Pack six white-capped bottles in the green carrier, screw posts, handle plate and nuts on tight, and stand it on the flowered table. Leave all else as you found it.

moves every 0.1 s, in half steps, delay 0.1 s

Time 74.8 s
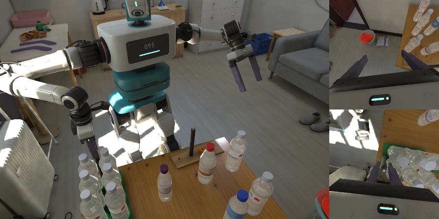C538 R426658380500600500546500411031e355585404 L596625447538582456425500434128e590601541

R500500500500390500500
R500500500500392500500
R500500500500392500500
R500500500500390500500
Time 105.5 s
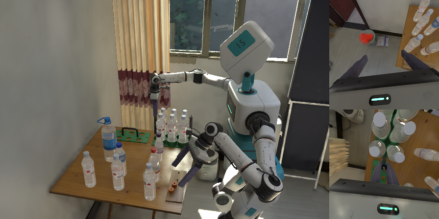C527 R480742703500600500490500401019e553679720 L511714512443582490482500598128e595690469

R500512500
R500506500
R500502500
hold
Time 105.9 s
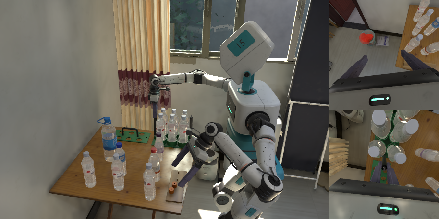C527 R480745703500600500490500401019e553680720 L511714512443582490482500598128e595690469

hold
R500506500
R500512500500508500500
R500510500500544500500
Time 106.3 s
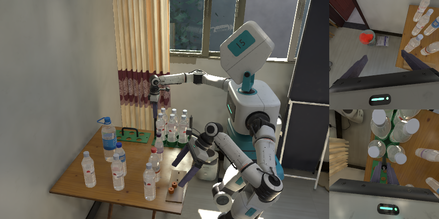C527 R479746703500600500487500401019e553680719 L511714512443582490482500598128e595690469

R502506500500584500500
R502506500500604500500
R502506500500608500500
R502506500500606500500
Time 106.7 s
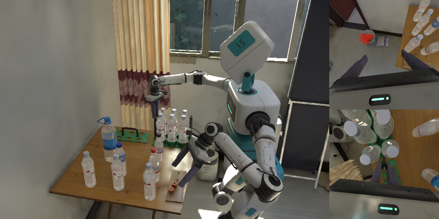C527 R479746703500600500433500426019e553680719 L511714512443582490482500598128e595690469

R502506500498606500500
R502506500498608500500
R500506500500608500500e500498500
R500506498500608500500
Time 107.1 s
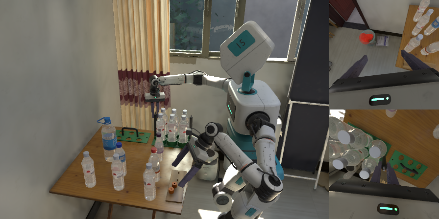C527 R479746703500600500400500497019e553681719 L511714512443582490482500598128e595690469

R502506500498608500500
R502504500498606500500
R502504500500606500500
R502504500500608500500
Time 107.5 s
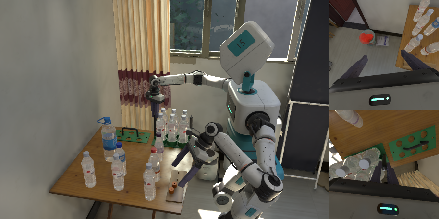C527 R479746703500600500428500570019e553681719 L511714512443582490482500598128e595690469

R500504500500608500500
R500504500500608500500
R502504500500608500500
R502504500500606500500
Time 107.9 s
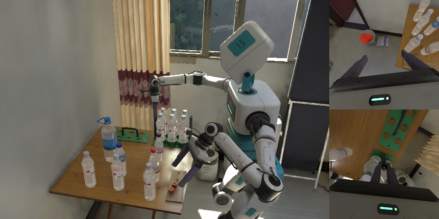C527 R479746703500600500501500600019e553682719 L511714512443582490482500598128e595690469

R502504500500606500500
R502504500500608500500
R500504500500608500500
R500504500500606500500
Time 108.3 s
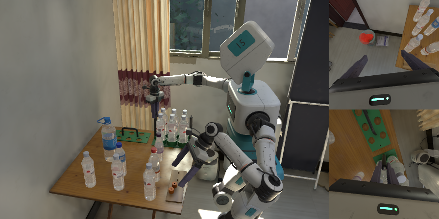C527 R479746703500600500573500568019e553683719 L511714512443582490482500598128e595690469

R502504500500606500500e500496502
R502504500500608500500
R502504500500608500500
R502504500500608500500
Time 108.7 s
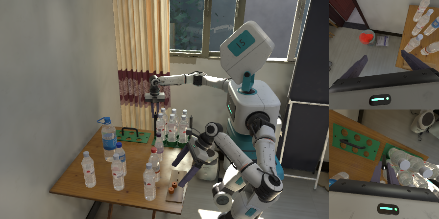C527 R479747703500600500599500485019e553683719 L511714512443582490482500598128e595690469

R500504500500608500500
R500504500500606500500
R502504500500600500500
R502504500500562500500
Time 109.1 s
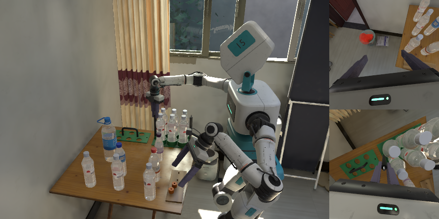C527 R479747703500600500559500419019e553684719 L511714512443582490482500598128e595690469

R502504500500522500500
hold
hold
R500504500500500500512
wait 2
